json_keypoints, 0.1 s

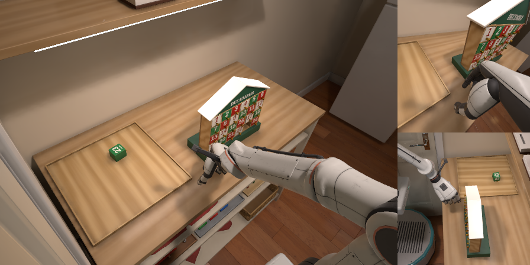R 531 -46 56, 20 29 -94, 63 -77 -10, 31, tips 21 30 176, 21 103 178, 9 62 105, -14 57 94, -30 56 84. Base. Camera 89 345 852, 55 -44 -71, -58 -81 6
{"arm": {"points": [507.4, -81.4, 168.5, 515.4, -26.8, 58.9, 547.6, -66.1, 53.6], "thumb": [21.5, 30.2, 176.2], "index": [21.2, 103.5, 178.3], "middle": [9.0, 61.6, 104.9], "ring": [-14.2, 56.8, 93.9], "little": [-30.2, 55.6, 84.5]}, "base": [0.0, 0.0, 0.000]}

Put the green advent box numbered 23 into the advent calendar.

{"arm": {"points": [554.1, -27.3, 169.3, 546.1, 29.9, 61.0, 585.4, -1.7, 53.4], "index": [21.4, 103.1, 177.5], "middle": [9.0, 61.7, 105.1], "ring": [-14.2, 56.8, 94.1], "little": [-29.8, 55.6, 84.5]}, "base": [0.1, 0.0, 0.000]}
